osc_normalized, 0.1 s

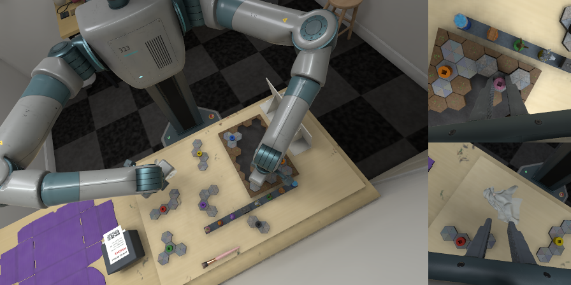R 487 -178 957, -31 -15 -94, -42 91 0, 34. L 651 186 885, 0 0 -100, 49 -87 0, 23. Base. Camera 778 36 1700, -40 5 -91, 43 89 -14

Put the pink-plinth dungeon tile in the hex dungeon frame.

[0.000, 0.000, 0.000, 0.000, 0.000, 0.000, 0.47, 0.000, 0.001, -0.013, 0.000, 0.000, 0.000, 1.00, 0.000, 0.000, 0.000]
